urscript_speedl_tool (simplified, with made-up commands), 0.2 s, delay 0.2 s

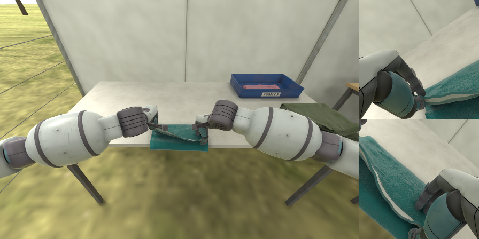R 106 519 499, 0 100 0, -17 0 99, 42, tips 21 27 153, 30 89 154, 6 89 154. L -125 468 528, 0 95 31, 0 31 -95, 0, tips 22 -52 152, 29 -71 154, 6 -67 153. Base. Head 0 39. Camera 555, 0 63 78, 100 0 0

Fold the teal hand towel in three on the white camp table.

right: speedl(in_tool([-0.016, -0.016, 0.000, 0.00, -0.01, 0.26]), a=5)
right: rq_move(166)
right: set_thumb([0.000, 0.000, 0.000])
right: set_index([0.000, 0.000, 0.000])
right: set_middle([0.000, 0.000, 0.000])
left: speedl(in_tool([0.000, 0.000, 0.000, 0.00, 0.00, 0.00]), a=5)
left: rq_move(255)
left: set_thumb([0.000, 0.000, 0.000])
left: set_index([0.000, 0.000, 0.000])
left: set_middle([0.000, 0.000, 0.000])
set_base([0.000, 0.000, 0.00])
set_head([0.00, 0.00])
